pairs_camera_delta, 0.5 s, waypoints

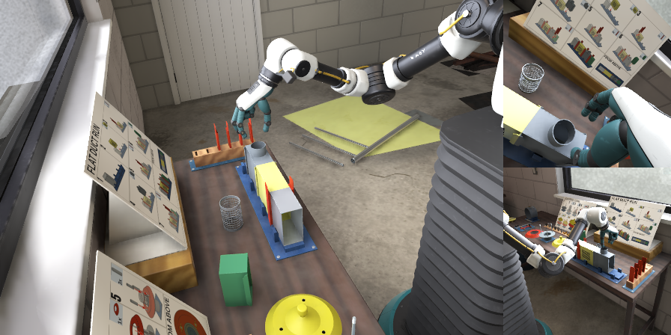R 8 -107 1134, 10 84 54, -96 22 -16, 50, tips 15 15 124, 24 79 126, 7 79 125, -10 40 66, -21 39 60. Base. Camera 1521, -10 -82 -56

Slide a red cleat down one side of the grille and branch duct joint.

position x=-51 y=-50 z=+78 rotation rx=+0.2 ry=-2.1 rz=+1.9 grip=-34 thumb thumb_x=+0 thumb_y=+18 thumb_z=+0 index index_x=+0 index_y=-17 index_z=+0 middle middle_x=+0 middle_y=-17 middle_z=+0 ring ring_x=+0 ring_y=+0 ring_z=-1 little little_x=+0 little_y=+0 little_z=+0 | base forward=+0 left=+0 turn_left=+0.0
